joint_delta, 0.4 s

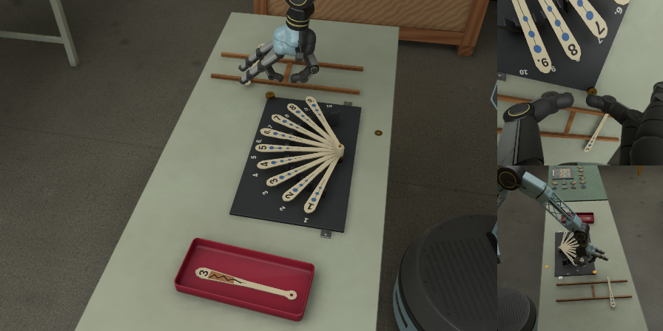R joints 27 34 0 105 7 34 -30, 678 -299 83, 14 0 -99, 99 -5 14, 19, tips 0 -23 158, 30 125 157, 0 20 160, -30 124 157. Torso joints 507. Camera 855 937 1008, -3 -70 -71, -100 8 -4

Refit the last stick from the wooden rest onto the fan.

R529581479362509555520501t500500500i500500501m500501500r500500500
